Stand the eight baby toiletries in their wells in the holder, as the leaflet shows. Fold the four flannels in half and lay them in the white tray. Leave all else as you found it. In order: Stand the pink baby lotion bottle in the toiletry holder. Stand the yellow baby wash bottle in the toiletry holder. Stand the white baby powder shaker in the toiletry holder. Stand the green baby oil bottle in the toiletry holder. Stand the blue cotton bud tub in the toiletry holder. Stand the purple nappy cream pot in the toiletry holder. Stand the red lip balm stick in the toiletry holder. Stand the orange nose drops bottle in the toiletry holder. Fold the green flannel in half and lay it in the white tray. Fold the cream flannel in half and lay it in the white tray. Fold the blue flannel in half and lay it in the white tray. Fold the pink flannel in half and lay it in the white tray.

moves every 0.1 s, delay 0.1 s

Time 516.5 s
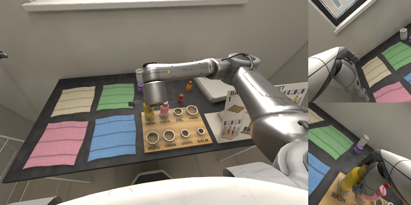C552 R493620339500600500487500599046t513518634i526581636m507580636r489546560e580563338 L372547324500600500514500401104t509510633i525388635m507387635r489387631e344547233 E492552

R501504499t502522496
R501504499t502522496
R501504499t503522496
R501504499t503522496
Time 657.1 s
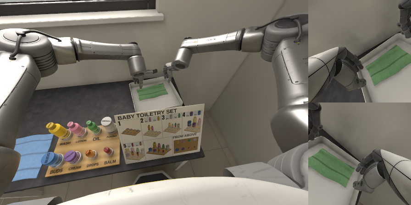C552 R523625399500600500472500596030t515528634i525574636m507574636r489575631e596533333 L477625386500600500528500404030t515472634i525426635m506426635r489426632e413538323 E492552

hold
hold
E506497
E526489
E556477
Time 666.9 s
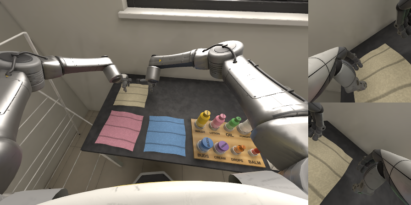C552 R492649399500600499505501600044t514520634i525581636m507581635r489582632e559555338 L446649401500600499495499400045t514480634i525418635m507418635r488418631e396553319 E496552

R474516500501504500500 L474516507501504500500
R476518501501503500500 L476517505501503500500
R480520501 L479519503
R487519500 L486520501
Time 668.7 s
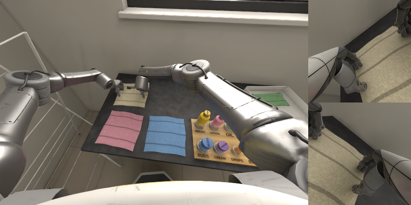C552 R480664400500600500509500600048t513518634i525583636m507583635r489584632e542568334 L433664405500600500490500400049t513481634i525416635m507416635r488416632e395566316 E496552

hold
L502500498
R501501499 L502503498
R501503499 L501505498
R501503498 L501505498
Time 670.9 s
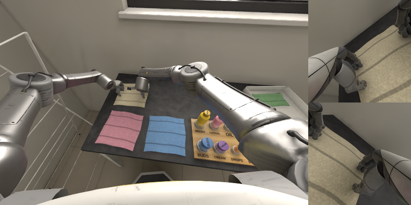C552 R480666401500600500509500600038t515526633i525580635m507582635r489579632e541570333 L433666406500600500490500400037t515472633i524420635m506419635r488422632e396568316 E496552

Rt501517496i499489498m500493499r500497500 Lt500488498r500503500
Rt500512497i499490498m500492499r500495500 Lt500490497i500511498m500507499r500504500
Rt499502500i500494499r500495500 Lt499497500i500506499r500504500
R501501498t498498501i500497500r500495500 L500502496t499500501m500505500r500504500
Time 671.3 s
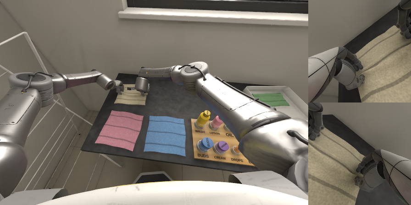C552 R480666401500600500509500600014t517541630i524570634m507574634r489573632e541570333 L433666405500600500490500400016t517459630i524429634m506425634r489427632e396568316 E496552

Rt498495502i500499501m500498501r500496500 Lt498503502r500503500
Rt498494502i500500501r500497500 Lt498505502i500501501r500503500
Rt498494502i501501501r500497500 Lt498506502r500503500
R501502497r500499500 L500503496m500503500
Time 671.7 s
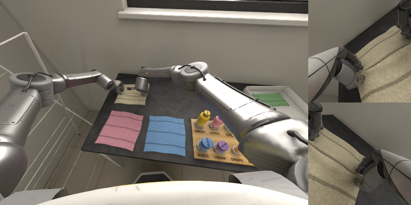C552 R480666401500600501509499600019t516536632i524569635m507574635r489570632e541570333 L433666406500600500490501400020t516463632i524429635m507426634r489430632e396568316 E496552

Rt499495501i500502500r500501500 Lt499504501r500502500
Rt499495502i500502501m500498501r500503500 Lt499499500i500503500m500504500
Rt499498501i500501500m499500500r500499500 Lt500495499i500505499m500505500r500501500
Rt500504500i500498500m500498500 Lt500495499r500501500
Rt500508498i500495499m500497499r500497500 L500503496t500497499r500501500
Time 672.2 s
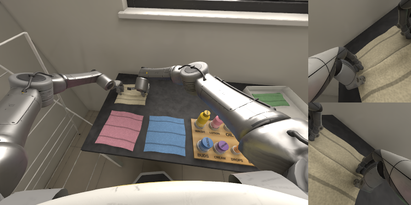C552 R480666401500600501509499600021t516534633i524570635m506574635r489570632e541570334 L433666406501600501490501400018t517462632i525430635m507427635r489432632e396568316 E496552

Rt501513496i500492498m500495499 Lt500494498i499507498m500506498r500502500
Rt501517494i499490497m499494498r500498500 Lt500492497i499508498m499507498
R500501498t502520492i498486496m499492498 Lt501486495i499511497m499508498
Rt501518492r500498500 Lt501482493i498514496m499509498
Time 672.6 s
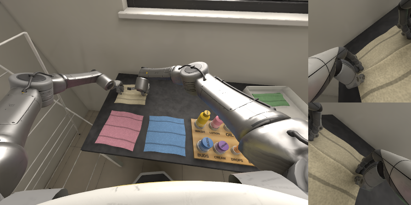C552 R480666401500600501509499600008t518544631i524566634m506571634r489568632e540570333 L433666406501600501490501400009t518457631i524432634m506430634r489434632e396568316 E496552

R501501497t501521490i499486495m500493498 Lt501481492i498516495m500508498r500501500
Rt502522490i499485495m500493498r500498500 Lt501483492i498516494m500507498r500502500
Rt502523490i498484495m500493498r500498500 Lt501482492i498517494m500508498r500503500
R501502498t502523489i498485495m500493498r500498500 Lt501482491i498518493m500508497r500503500
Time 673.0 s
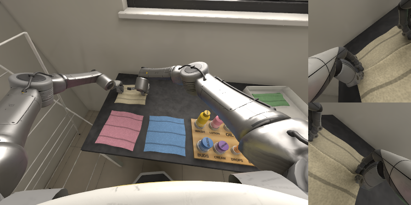C552 R480666401500600500509500600004t518545631i525564634m506567634r489566632e541570334 L433666406501600500490501400000t519451629i524434634m506435634r489436632e396568316 E496552

Rt502524489i498484494m500492498r500497500 Lt501481491i498519493m500509497
Rt502524488i498483493m500492497 Lt501481490r500502500
Rt502525488m500492497 Lt501481490i498520493
Rt502525488m499491497r500498500 Lt501480490m500509497r500502500
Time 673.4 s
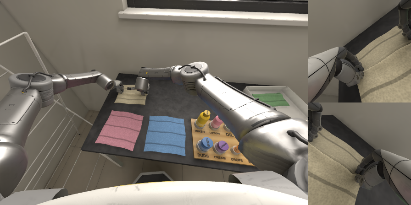C552 R480666401500600500509500600003t518545631i524564634m507566634r489562632e541570334 L433666406501600501491501400000t519450630i524435635m507436634r489439632e396568316 E496552

Rt502525488 Lt501480490
R501502498t502525488i498482494 Lt502480490i497520492m499510496r500502500
Rt502525488 L501503496t502480490
Rt503526487i498482493 Lt502480490
Rt503526487i497482493m500491497r500499500 Lt501480490i498521492m500510496
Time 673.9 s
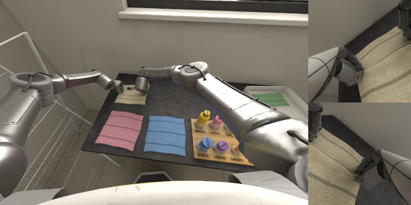C552 R480666401500600500509500600003t518545632i524564635m506565635r489560632e541570334 L433666406501600501490501400000t519449630i524435636m506437635r489442632e396568316 E496552

Rt503527487 Lt501480490
Rt503527487m500491496 Lt502480490m500510496r500501500
Rt503527487i498481492m500491496 Lt502479489i498522491m500511495
Rt503527486r500499500 Lt502479489r500501500
R502501499t503527486 L500502496t502479489r500501500
R501498499t503527486 L500498496t502479489
R501492498t503527486 L500493496t502479489
R502485498t503527486 L500487497t501481490r500501500
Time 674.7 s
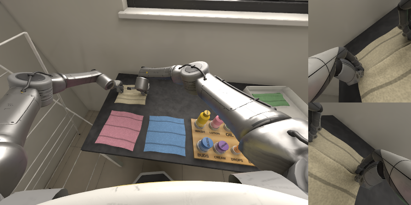C552 R480665400500600500509500600002t518545632i524564635m507564635r489559632e541568334 L433665405500600500490500400000t520445629i523440635m507442633r489443632e395566316 E496552

R502479499t503527486i498480492 L501479498t501483491m499505499
R501475499t503527486 L502475497t501483491i498519492m499504499
R501474498t503527486 L502474497t497512506i501502500m500497503r500503500
R502475498t503528486m499491496r500499500 L501474498t498510506i500505500m501499503r500505500
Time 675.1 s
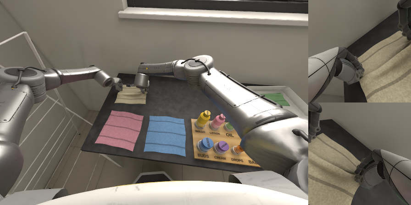C552 R480655400500600500510500600002t518545632i527563635m507564635r489559632e545561336 L433655405500600500490500400000t520445630i526438636m506446633r489444632e392559316 E496552

R501483499t503528486 L501482499t498508505i499506500m501500503
R501493499t503528486 Lt499504502i499507499m500501501r500499500
Rt503528486 Lt501491497i498509497m499503499
R501499499t503528486 Lt501487495i498510496m499504498
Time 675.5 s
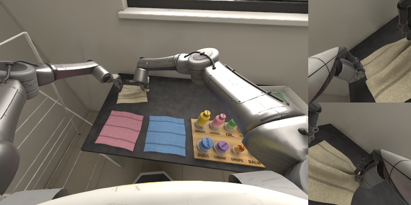C552 R480651400500600500510500600002t518545632i527563635m506564635r489558632e546558336 L433651405500600500490500400000t518452634i525442636m506446635r489446632e391557315 E496552

Rt503528486m500490496 Lt501491497i498507497m500502499
Rt503528486 Lt500499500i499504499m501500500
Rt503528486 L501498498t500501500i499503499
Rt503528486i495480492 Li500503499
Rt503528486 Lt500501500m500499500
Rt503529486 Lt500499499i500503499m499500500
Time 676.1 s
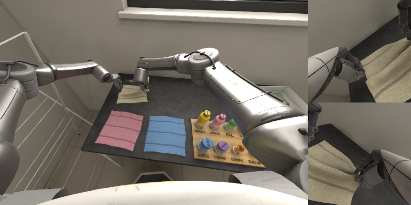C552 R480651400500600500509500600002t518545632i526563635m506564635r489558632e546558336 L433651405500600500490500400000t518452634i525441636m507446635r489445632e391557315 E496552

Rt503529485r500499500
Rt503529485i496479491m500490496 Lt500498499i499504499
Rt503529485 Li499503499r500499500
R502500498t503529485 L502499498t499505501i500497500m501493501r500493500
R502501498t503529485 L503501498t497518501i501487501m501480503r500485501
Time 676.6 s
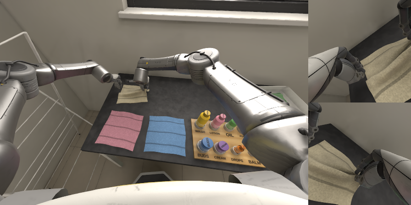C552 R481651400500600500509500600001t518545633i525563636m507563635r489558632e546559336 L433651405500600500490500400000t518453633i525441636m506445635r489443632e391557315 E496552

R502503499t503529485 L504502498t496525501i502480500m501479501r500475501
R502504499t503529485 L504503498t497522500i499483500m500486499r500482499
R503505498t503529485 L504504498t498512499i498489499m500490498r500489499
R503506498t503529485 L505504498t499504500
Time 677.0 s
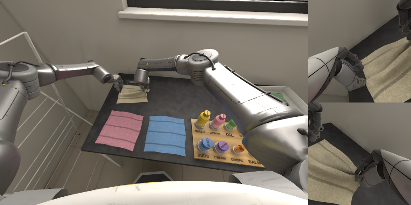C552 R481653400500600500509500600001t518545633i525563636m507563635r489558632e546560336 L434653405500600500490500400040t514479634i525421636m507424636r489420631e392558316 E496552

R503506498t503529485 L505505498
R503506499t503529485 L504505498
R504507499t503529485 L503505498
R503507498t503529485 L503505498
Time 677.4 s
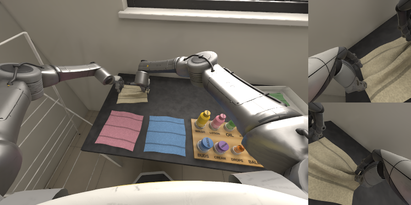C552 R482656400500600500509500600001t518545633i525563636m507563635r489558632e546562336 L436655405500600500490500400044t514479634i525419636m507420635r489419632e393559316 E496552

R503506498t503530485 L503506498
R503506499t503530485 L503506498
R503506499t503530485r500499500 L503506498
R503506498t503530485i497478491 L503505499
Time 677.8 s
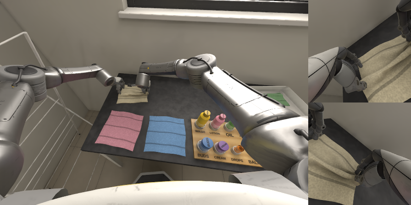C552 R482659400500600500509500600001t518546633i525563636m507563635r489558632e545564335 L436658404500600500490500400044t514479635i525419636m507419635r489419632e395562317 E496552

R503507498t503530485 L502505499
R503507498t503530485 L502505498
R502505498t504530485m499489496 L502505498
R502503499t504531484m499489495r500499500 L502504498
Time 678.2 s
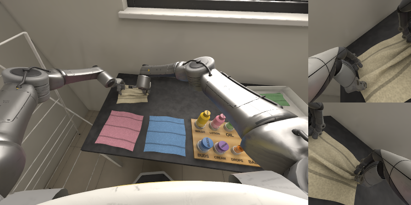C552 R483663400500600500509500600001t518545633i527562636m507563635r489557632e545566335 L437662405500600500490500400044t514479635i525419636m507419635r489419632e396564317 E496552

R502503499t504531484i494479491 L502502498
Rt504531484 L501501498
R501501498t504531484
Rt504531484
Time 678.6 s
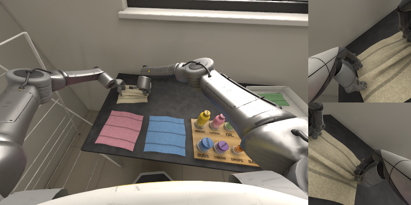C552 R484664400500600500509500600001t518545633i526562636m506563635r489556632e545567335 L437663405500600500490500400044t514479635i525419636m507419635r489419632e396565317 E496552

Rt504531484
Rt504531484
Rt504531484
Rt504531484 L501502498
Rt504531484 L501505498
Rt504531484 L502506498
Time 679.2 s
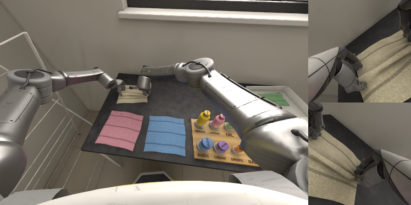C552 R484664400500600500509500600001t518545633i526562636m506563635r489556632e545567335 L437664405500600500490500400044t514479635i525419636m507419635r489419632e397566317 E496552

Rt504531484 L501505499
Rt504531484 L501505499
Rt504531484 L502506499
Rt504531484 L501505498
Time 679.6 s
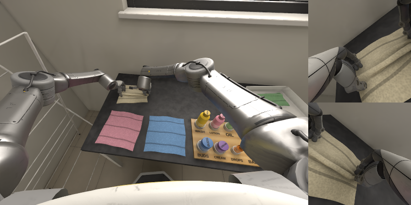C552 R484664400500600500509500600001t518545633i526562636m506563635r489556632e545567335 L437666406500600500490500400044t513481635i524420635m507421635r489419632e397568318 E496552

Rt504531484 L501503497t500498499
Rt504531484 L501502498i501499500m500498501
Rt504531484
Rt504531484
Rt504531484 Lt500498500i500498500m499497501
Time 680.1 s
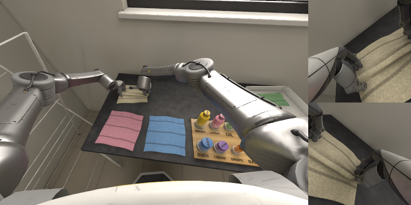C552 R484664400500600500509500600001t518545633i526562636m506563635r489556632e545567335 L437666405500600500490500400043t514480634i525420635m506420635r489419632e397567317 E496552

Rt504531484
Rt504531484 Lt500497500
Rt504531484 Lm500497501
Rt504531484 Li501498501
Rt504531484
Rt504531484 Li501500501m500500501r500502500
Rt504531484 Lt500495500i500501500m500501500r500504500
Rt504531484 Lt501489498i500505499m500503499r500506500
Rt504531484 Lt501484497i499508498m500504499r500505500
Rt504531484 Lt501485497i499509498m500505499r500504500
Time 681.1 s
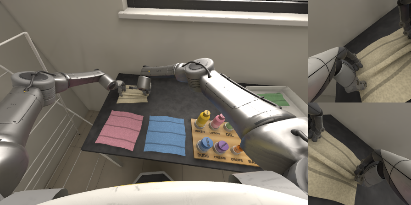C552 R484664400500600500509500600001t518545633i526562636m506563635r489556632e545567335 L437666405500600500490500400032t515471633i525423635m506422635r489425632e398567317 E496552

Rt504531484 Lt500490498r500503500
Rt504531484 Lt500492498i500507499m500506499r500503500
Rt504531484 Lt499495499r500503500
Rt504531484 L501502497t499498500i500502500m500505500
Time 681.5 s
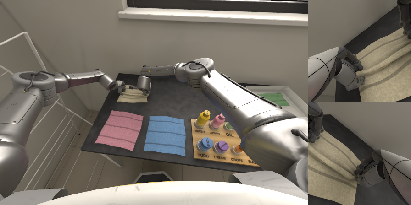C552 R484664400500600500509500600001t518545633i526562636m506563635r489556632e545567335 L437666405500600500490500400017t517461631i524431634m506425634r489428632e398567317 E496552

Rt504531484 L501502497t499502501i500501501r500503500
Rt504531484 Lt498504501i500499501
Rt504531484 L501503496t499504502r500502500
Rt504531484 Lt499504501m500503500r500502500
Rt504531484 Lt499504501i500498500m500502500r500499500
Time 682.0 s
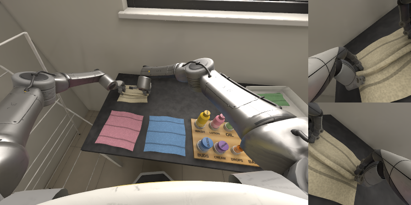C552 R484664400500600500509500600001t518545633i526562636m506563635r489556632e545567335 L437666405500600501490501400020t516465633i524431634m506426635r489432632e398567317 E496552

Rt504531484 Lt499505501i501497501m500499500r500496500
Rt504531484 Lr500497500
Rt504531484 Lt500499500i500499500m500501500r500501500
Rt504531484 Lt500494499i500502500m500503500
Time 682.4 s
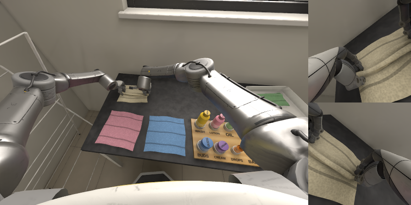C552 R484664400500600500509500600001t518545633i526562636m506563635r489556632e545567335 L437666405500600501490501400022t516466633i524430634m506425634r489429632e398567317 E496552

Rt504531484 L501503497t501488497i500506499m500505499
Rt504531484 Lt502480493i499510497m500507498
Rt504531484 Lt502477491i499514496m500509498r500501500
Rt504531484 L501502496t501480491i498514495m500508498r500502500
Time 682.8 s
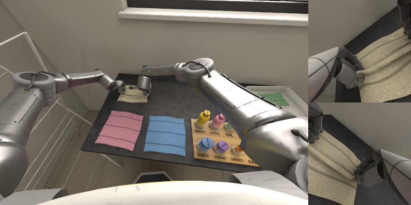C552 R484664400500600500509500600001t518545633i526562636m506563635r489556632e545567335 L437666405500600501491501400008t518455630i525432634m506430634r489431632e398568317 E496552

Rt504531484 L501502496t501482492i498515495m500507498
Rt504531484 Lt501484493i498517494m500507498r500502500
Rt504531484 L501503497t500485493
Rt504531484 Lt501484493i498518494m500508498r500502500
Rt504531484 Lt501483492m499509497
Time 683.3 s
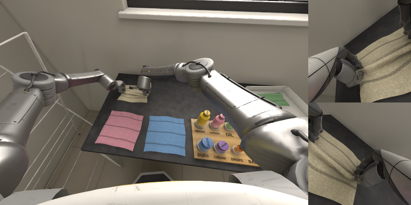C552 R484664400500600500509500600001t518545633i526562636m506563635r489556632e545567335 L437666406501600501491501400002t519450629i525432635m506431634r489436632e398568317 E496552

Rt504531484 L501504496t501483492i498519493
Rt504531484 Lt501482492r500501500
Rt504531484 L501503496t501482492m500509497r500501500
Rt504531484 Lt501482491
Rt504531484 Lt501482491i497520493m500510497r500501500
Rt504531484 L502504497t501482491
Rt504531484 Lt501482491r500501500
Rt504531484 Lt501481490i498520492r500501500
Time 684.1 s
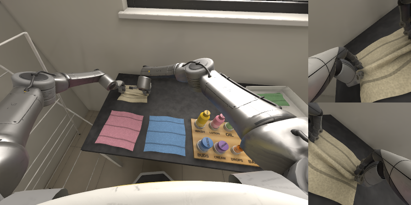C552 R484664400500600500509500600001t518545633i526562636m506563635r489556632e545567335 L437666406500600501491501400002t519450629i525433635m507432635r489437632e398568317 E496552

Rt504531484 L501503497t501481490i498521492m500510496
Rt504531484 Lt501481490
Rt504531484 Lt501481490
Rt504531484 Lt501480490r500501500
Rt504531484 Lt501480490
Rt504531484 Lt501480490
Rt504531484 Lt501480490
Rt504531484 L502502496t501480490
R501499500t504531484 L502500496t501480490
R500498500t504531484 L503498496t501480490
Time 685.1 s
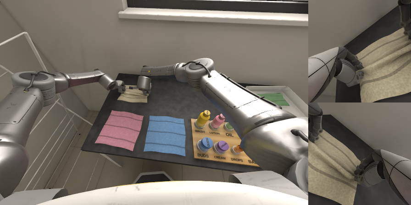C552 R484663400500600500509500600001t518545633i526562636m506563635r489556632e545567335 L437666405500600500491500400002t519450630i526433636m507432635r489438632e397567317 E496552

R500497499t504531484 L503496497t501480490
R500495498t504531484 L502494497t501480490m499510496
R501493499t504531484 L502492497t501480490
R501492499t504531484 L502490498t502480490m499510496
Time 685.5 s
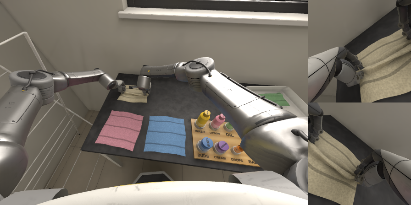C552 R483662400500600500509500600001t518545633i526562636m506563635r489556632e545565335 L437664405500600500490500400001t519451630i526433635m507433635r489438632e397565317 E496552

R501491499t504531484 L501488498t502480490
R501489498t504531484 L501487498t502480490
R501487498t504531484 L501486498t502479490
R502485499t504531484 L502485498t502479490
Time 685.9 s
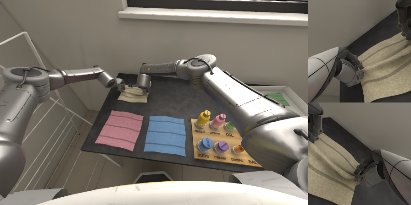C552 R483658400500600500509500600001t518546633i526562636m506563635r489556632e547562336 L437659405500600500490500400001t519451630i526433635m506433635r489438632e395562317 E496552

R502484499t504531484 L502484498t502479490i496521492
R501484498t504531484 L501483498t502479490m500511496r500501500
R501483499t504531484 L502483498t502479489
R501483499t504531484 L502482498t502479489i497522491
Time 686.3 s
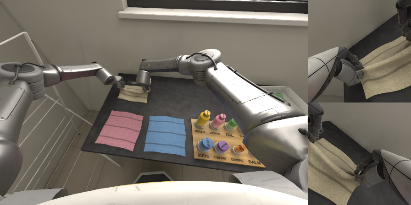C552 R483652400500600500509500600001t518546633i526562636m506563635r489556632e549558337 L437653404500600500490500400001t519450630i525433636m507433635r489439632e393557316 E496552

R501483499t504531484 L501483498t502479489r500501500
R501484498t504531484 L501484498t502479489
R501484499t504531484 L502484498t502479489
R501485499t504531484 L501485499t502479489
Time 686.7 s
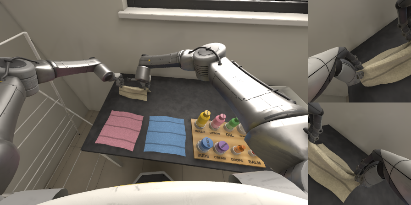C552 R483644400500600500509500600001t518546633i526562636m506563635r489556632e550553338 L437645404500600500490500400001t519450630i525433636m507434635r489440632e391553316 E496552

R501488498t504531484 L501487498t502479489
R501490499t504531484 L501489498t502479489
R501492499t504531484 L501492499t502479489
Rt504531484 Lt502479489
